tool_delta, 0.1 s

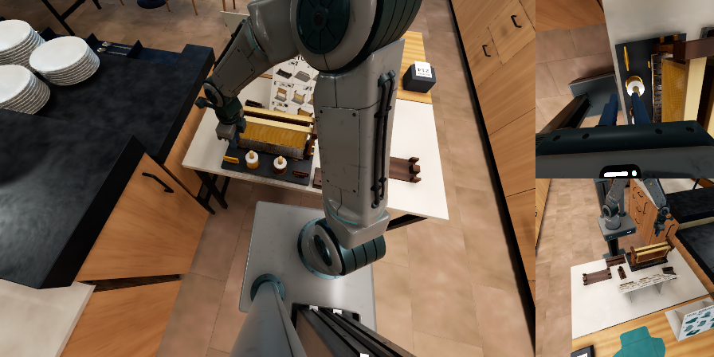R -113 577 400, -1 100 1, 28 0 96, 22. Base. Head 8 66. Camera 1600, 0 91 41, 100 0 0

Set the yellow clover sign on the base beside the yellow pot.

R492506476500500501500 E499499
